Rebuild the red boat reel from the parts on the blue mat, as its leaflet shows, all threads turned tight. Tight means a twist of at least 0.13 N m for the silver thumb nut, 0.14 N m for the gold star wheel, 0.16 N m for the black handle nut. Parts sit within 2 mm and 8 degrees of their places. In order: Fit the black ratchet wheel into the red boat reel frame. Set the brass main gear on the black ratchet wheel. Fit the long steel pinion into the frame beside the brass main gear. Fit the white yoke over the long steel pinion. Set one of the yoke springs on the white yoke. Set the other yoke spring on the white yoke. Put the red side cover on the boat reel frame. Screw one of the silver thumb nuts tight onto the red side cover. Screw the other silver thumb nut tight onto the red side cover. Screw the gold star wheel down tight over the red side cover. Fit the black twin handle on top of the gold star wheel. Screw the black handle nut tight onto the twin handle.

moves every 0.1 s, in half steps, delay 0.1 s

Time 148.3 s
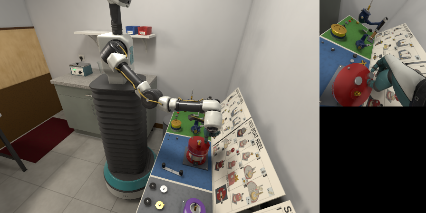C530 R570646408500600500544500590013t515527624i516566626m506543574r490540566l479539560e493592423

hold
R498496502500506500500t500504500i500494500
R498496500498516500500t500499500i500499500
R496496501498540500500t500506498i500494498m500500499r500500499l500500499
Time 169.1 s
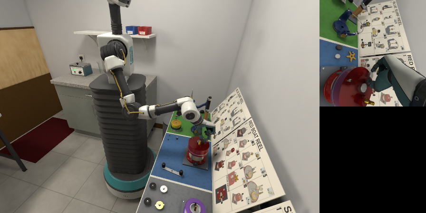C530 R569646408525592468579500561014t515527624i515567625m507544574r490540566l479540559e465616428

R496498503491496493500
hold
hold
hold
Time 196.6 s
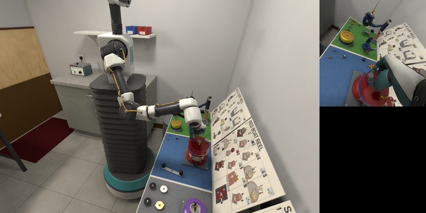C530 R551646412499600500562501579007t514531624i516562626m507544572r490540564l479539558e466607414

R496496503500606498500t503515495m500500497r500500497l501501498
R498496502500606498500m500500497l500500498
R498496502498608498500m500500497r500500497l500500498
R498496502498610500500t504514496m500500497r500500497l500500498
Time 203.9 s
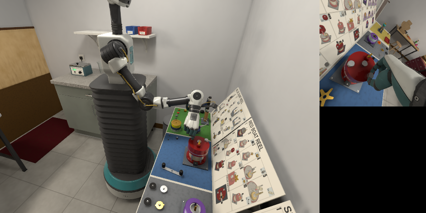C530 R551646412499600500473500404007t515531624i516562625m506545563r490543556l478542551e482615457

R500494502500490500500t499500500i501500500r500499500
R498496502500460498500t500498500i501502500
R498496502500422498500t500498500
R496498503500396500500t500498500
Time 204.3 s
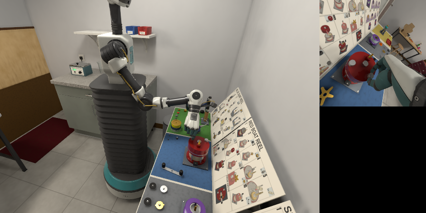C530 R552645412500600500484500401010t515530624i516564626m506545563r490542556l478542551e480616457

R496496501500390500500t500499500
R496496501500390500500
R498498500500388500500i499501500m500499503r500499502l500499501
R500498502500390500500t500499500m500499505r500499504l500499503
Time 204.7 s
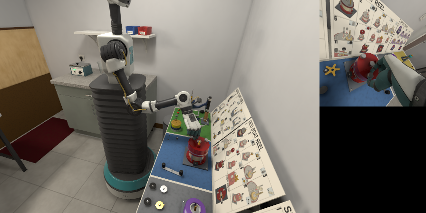C530 R551645412499600500556501417012t515528624i516564626m506545563r490542556l478542550e464623450

R500498502502390498500i499501500m500498504l500499503
R498496502502390500500m500498504r500499506l501498506
R498496502502388500500i500501499m500498504
R498496502502390500500r500500504l500500503
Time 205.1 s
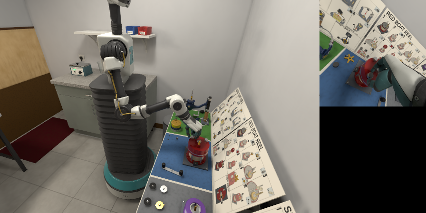C530 R551646412499600499598501480012t515527624i515566626m506543567r490541560l478540554e452621430

R500498500502394500500i500501500m500500502r500500502l500500502
R500496500502396500500m500500502r500500502
R500496502502394502500m500500502r500500502
R500496502502392502500l501500501
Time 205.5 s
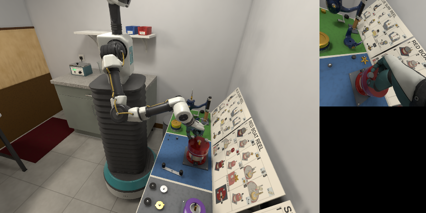C530 R551646412500600499585501553012t515527624i515567625m506542571r490540564l478539558e455611414

R500496502502390502500m500501502
R501494504502412500500
R499494504502454500500
Rm500501501
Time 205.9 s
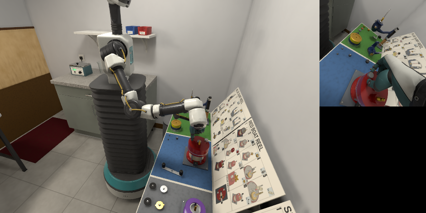C530 R552645413500600500525500597013t515527624i515567625m507543573r490540566l479539559e476604417

hold
hold
hold
hold
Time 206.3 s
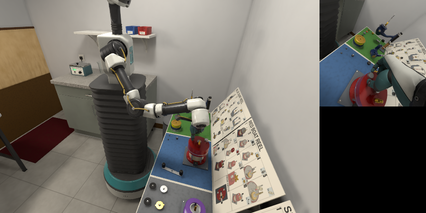C530 R551645412500600500524500597013t515527624i515567625m507543574r490540566l479539559e476604417

R500498502
hold
hold
hold
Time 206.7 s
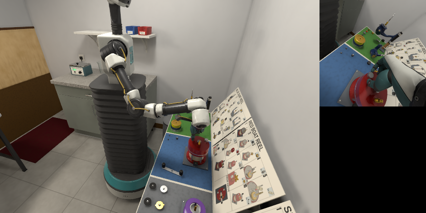C530 R552646412500600500524500597013t515527624i515567625m507543574r490540566l479539559e476603417

R498498502t500504500i500495500
hold
R498498502500504500500i500495500
R496496503498516500500t500503500i500499500
R496496501498552500500t501503499i501495498
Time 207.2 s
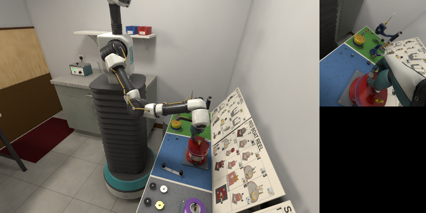C530 R552646412500600500526500597008t515530624i515564626m507543574r490540566l479539559e476604417

R498496500498588500500t502509497i502489496m500500498r500500498l500500498
R496496501500604498500t502515495i502483494m500500497r500500497
R496496503500606498500t502515495i502483494m500500497l501500497
R496496503500606498500m500500497r500500497
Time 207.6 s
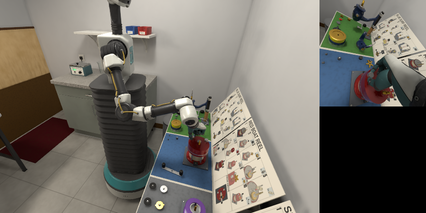C530 R551646412499600499576501565006t514532623i515563625m507543572r490540564l479539557e461608414

R499496504500610498500m500500497r500500497l501500498
R499496504500612498500m500500497l500500498
R499496504500612498500m500500497r500500497l500500498
R498496502498612500500
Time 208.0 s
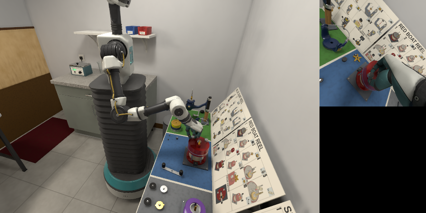C530 R551646412500600501600500495006t513532623i515562625m507544568r490540561l479540555e451617422

R500494502498612500500t504514496m500500497r500501497l500501498
R501494504498612500500
R501496504498612500500i503484495m500500497l500501498
R499496504498612502500m500501498r499501498
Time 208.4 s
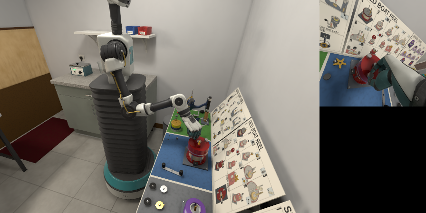C530 R551646412500600501567500426006t514532624i515562625m507544565r490541558l479540553e458624444

R501496504498612502500
R501496504498612502500
R501494504498606500500m500501499r500502499l500501499
R500494502498574500500
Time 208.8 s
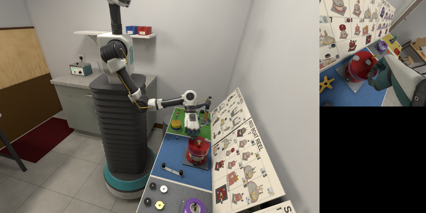C530 R551646412500600501497501400007t514532624i516562625m507545563r490542556l479541551e474619456

hold
Rt505515495
hold
hold
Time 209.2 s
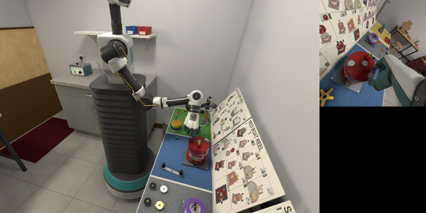C530 R551646412500600500474500403007t514531624i516561625m507545563r490543556l478542551e481615457

R500494502500496500500t503509498i501492498
R500494502500484500500t500501500i500499500
R500496502500448500500t500498500i500502500
R500496502500412500500t500497500i500503500
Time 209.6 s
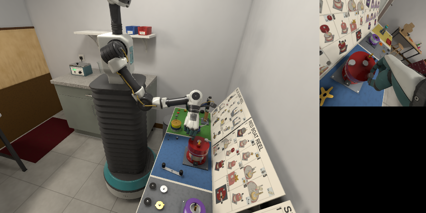C530 R551646412500600500482500402009t513530624i516563626m507545563r490543556l478542551e481616457

R496496503500394500500
R496496501500390500500
R496498501500390500500m500499504r500499502l500499501
R498498502500388500500t501499500i499501500m500499506r500498506l501498505
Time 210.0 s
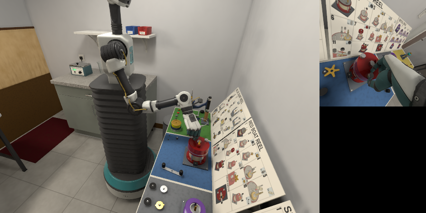C530 R551646412499600500553500415012t513528624i516565626m507545563r490543556l478542551e466623452

R498496502500390498500r500499504l500498504
R500496502500390500500i499501500m499500504r500497504l500500505
R498498502502390500500r500498504l500499504
R498498502502390500500m500500502l501499504
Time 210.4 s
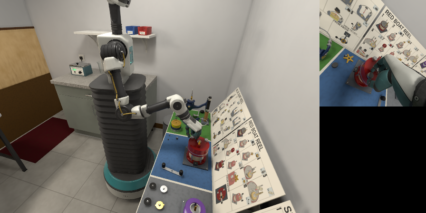C530 R551646412499600499597500477013t514527624i515566626m506544569r490540561l478540556e454622434

R498496502502392500500m500500502
R500496500502394502500m500500502r500500502
R500496500502396502500m500500502l500500501
R500496502502394502500m500500502r500501501
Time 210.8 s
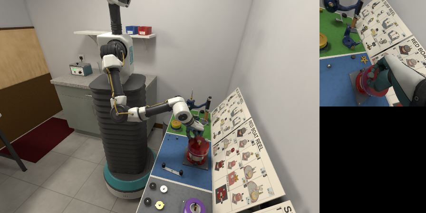C530 R551646412500600499586501550013t514527624i515567626m506544571r490539565l479539559e454613416

R500496502502392502500m500500502r500501501
R500496502502394500500m500500502
R501494504502424500500
R499494504502466500500
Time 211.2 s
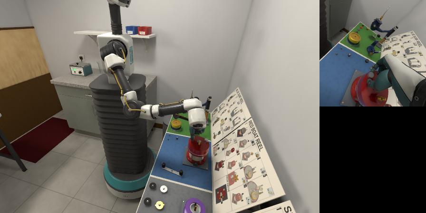C530 R552646413500600500527500596013t514527624i515567626m506544574r490540566l478539560e475604417

R496496501500492502500
hold
hold
Rt501503501i500494500
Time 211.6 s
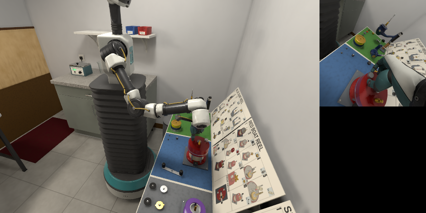C530 R551646412500600500523500597013t514527624i515567626m506544574r490540566l478539560e476603417

hold
R498498502498506498500t500504501i500494500
R496498503498518498500t500505500i500499500
R496498501498552500500t500505499i501495499
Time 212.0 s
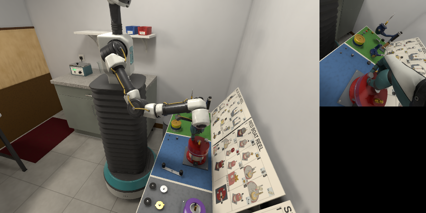C530 R552646412500600500526500597009t515530625i515563626m506544574r490540566l478539560e476604417

R496498501500586500500t502510496i502488496m500500498r500500498l501501498
R496496501500604498500t503516494i503482493m500500497r500500497
R496496503500608498500t503516495i503480493m500500497l501500497
R498496502500610498500m500500497r500500497l501500497
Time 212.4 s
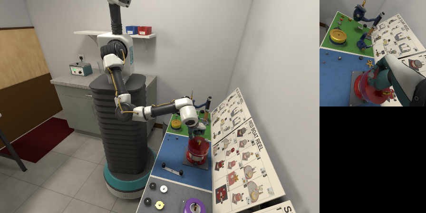C530 R551646412499600499575501566006t514532624i515562626m507544572r490540564l479540558e461608413

R498496502500610498500i503481493m500500497r500500497
R498496502500612498500t503516495m500500497r500500497l500500498
R498496502498612500500m500500497r500500497l500500498
R498496502498612500500
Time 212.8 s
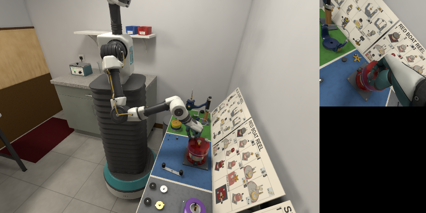C530 R551646412500600501600500495006t514532624i515562626m507544568r490540561l479540555e451617422

R498496502498612500500i503482494m500500497r500501497l500501498
R498494502498612500500
R499494504498612500500
R499496504498612502500m500500497r499501499l500501498
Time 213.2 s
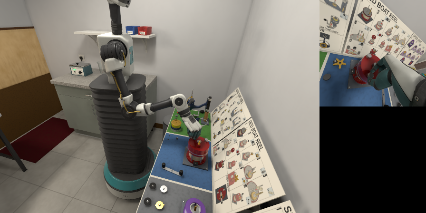C530 R551646412500600501567500426006t514532624i515561626m507544565r490541558l479540553e459624445

R499496504498612502500
R501494504498612502500
R501494504498606502500t504517495m500501499r500501499
R500494502498572500500
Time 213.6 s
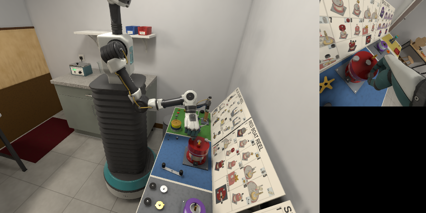C530 R551646412500600500496500400006t514531624i515561626m507544563r490542557l478541551e474619456

R498494502498530500500
hold
hold
Rt503512496i502488496r500501499l500501500
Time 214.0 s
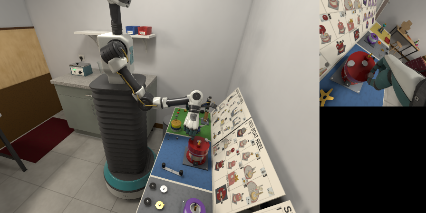C530 R551646412500600499474500404007t515531624i515561626m507545562r490542556l478541551e481615457

Rt503508498i501492498
Rm500500501r500501500
R501492504
Rl501499501
Ri502490497
Rt503510497i502488496
Rt503512496i502486495
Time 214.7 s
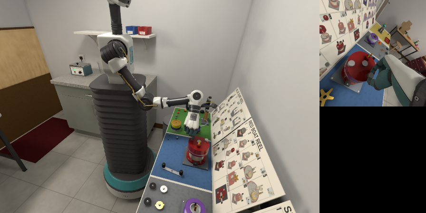C530 R551646412500600500474500403007t515531624i515562626m507545563r490543556l479541551e482615457

Rt503514496i502485495l500501499
R500494502500498500500t501507498i501492498
R498494502500494500500t500501500i500499500l500500501
R498494502500472500500t500498500i500502500l500499501
R498494502500432500500t500496500i500504500
R498496500500402500500t500495500i500504500
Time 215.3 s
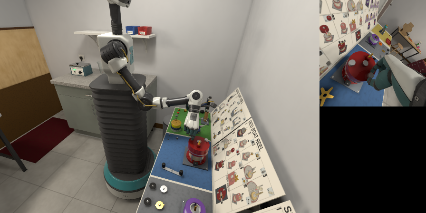C530 R551646413500600500481500402009t515530624i515564626m507545563r490543556l478542552e480616457

R496498501500392500500i500503500
R496498501500390500500t500499500m500500502r500500503l501499502
R496498503500390500500i500500499m500498507r500498506l500499503
R498498502500390500500m499498507r500499503
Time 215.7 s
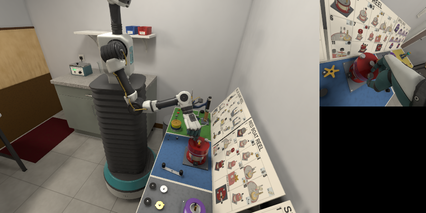C530 R551646412499600500551500414015t515526624i515568626m507545563r490543557l478541552e465623451

R500498502500388500500m499499504r500498505l501498503
R500496502502388500500m500500502r500499504l501498503
R498496502502388500500m500500502r500499504l501499503
R498498500502390502500
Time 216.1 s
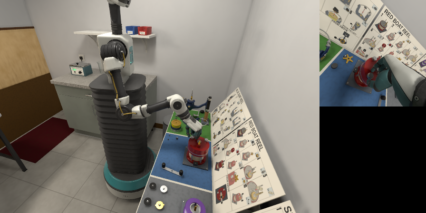C530 R551646412500600499597500475014t515526624i515567625m506543570r490541563l479539556e453621432

R498498500502392502500m500500502r500500502l500500502
R500496502502396502500m500500502
R500496502502396502500m500500502l500500501
R500496500502394502500m500500502l500501501
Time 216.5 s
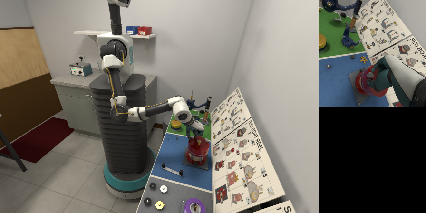C530 R551646412499600498587501549014t515526624i515567625m506543572r490541566l479538559e455612415

R498496500502392500500
R499496504502402500500m500501501
R499494504502440500500
hold
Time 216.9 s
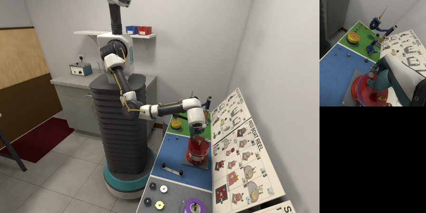C530 R552646413500600500527500596014t515527624i515567625m507543574r490541566l478539560e475604417

R496496501500496502500
hold
hold
hold
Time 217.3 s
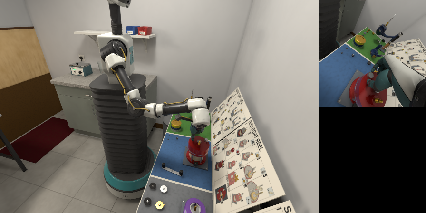C530 R551645412500600500523500597014t515527624i515567625m507544574r490541566l478539560e476603417

hold
R498498502
R496500501
hold
hold
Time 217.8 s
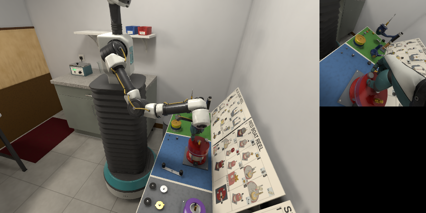C530 R551646412499600500523500597014t515527624i515567625m507544574r490541566l478539560e476603418

R498496502
hold
Rt500502500i500498500
R499496504t500505500i500495500
R499496504500502498500
R499496504500506498500t500504500i500495500
R498496502500512500500t500499500i500495500
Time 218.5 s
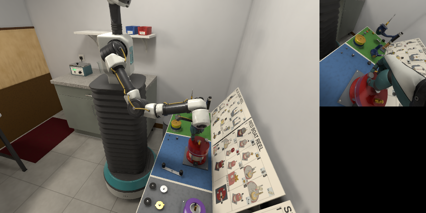C530 R551646413500600500524500597009t515530624i515564625m507544574r490541566l478539560e476604418

R498496502498540500500t501504499i501495499
R498496500498578500500t502511497i502490497m500500497r500500497l501500498
R496496501500600498500t502518494i503485494
R496496503500606498500i502484494m500500497l501500497
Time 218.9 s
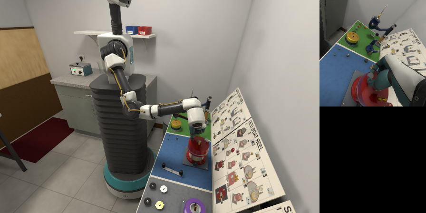C530 R552646412499600499550501586008t515530624i516562626m507544574r490541566l479539559e468607415

R496496503500606498500t502517495i502483494m500500497r500500497l501500497
R499496504500610498500t503516495m500500497
R499496504500612498500m500500497r500500497l500500498
R501496504500610498500m500500497r500500497l500500498
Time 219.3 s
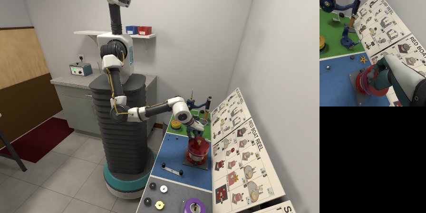C530 R551646412499600500596501529006t514532624i515562625m507544570r490541562l479539556e452614418

R500496502500612500500
R498496502498612500500t504516495m500500497r500501497l500501498
R499496504498612500500
R499496504498614500500m500500497r499501498l500501498
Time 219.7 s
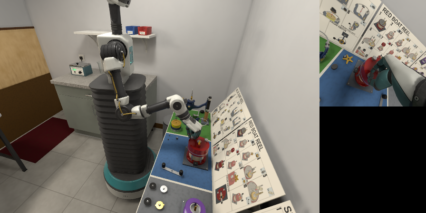C530 R551646412500600501589500454006t514532624i515562625m507544566r491541559l479540554e455623438

R501496504498612502500
R501494504498612502500
R501494504498612502500m500501499r500501499l500501499
R501494504498612500500
